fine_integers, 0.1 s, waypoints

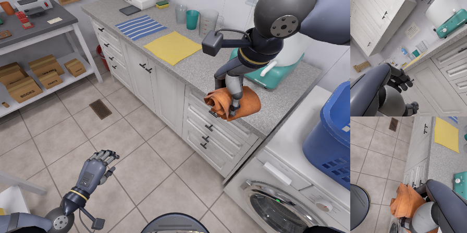R 387 -131 443, -40 -14 -91, 85 31 -42, 20, tips 15 28 124, 21 63 126, 4 63 125, -13 58 122, -28 59 109. L 350 226 161, 63 -23 -75, -70 26 -67, 32, tips 15 -23 124, 21 -70 125, 4 -70 125, -12 -71 122, -27 -73 109. Base. Head 0 54. Camera 123 0 767, 59 0 -81, 0 -100 0
38676,-13118,44286,-16283,-23292,5149,2017,1526,2817,12449,2109,6324,12562,394,6345,12488,-1294,5805,12165,-2750,5929,10936,35008,22600,16096,-14919,21360,-8154,3206,1464,-2342,12426,2094,-7047,12525,394,-7047,12543,-1239,-7070,12171,-2749,-7267,10905,0,0,0,-11,9409

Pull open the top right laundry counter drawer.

38662,-13051,44252,-16287,-23291,5147,1776,1548,2993,12416,2099,6202,12459,393,6334,12413,-1279,5851,12112,-2704,5974,10931,35033,22564,16054,-14906,21396,-8106,3212,1475,-2328,12426,2091,-7050,12523,397,-7050,12540,-1237,-7072,12168,-2744,-7282,10905,334,-3,-216,-129,9337
